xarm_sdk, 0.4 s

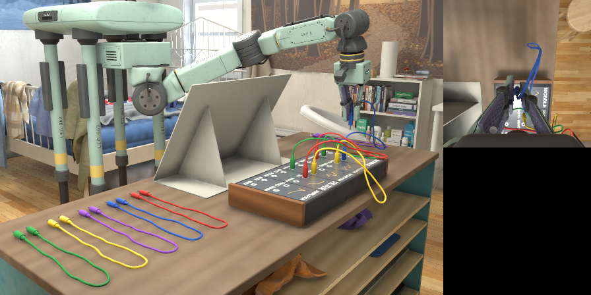R 822 228 160, 0 17 -99, 100 0 0, 11. Base. Camera 1338 -927 368, -64 73 -24, 76 65 0
arm.set_servo_cartesian([822.4, 228.3, 159.8, 179.9, -9.6, 90.0])
arm.set_gripper_position(74)
base.move(0.0, 0.0, 0.0)

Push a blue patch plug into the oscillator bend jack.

arm.set_servo_cartesian([838.4, 122.5, 188.7, 180.1, -9.9, 89.9])
arm.set_gripper_position(40)
base.move(-0.2, 0.2, 0.0)
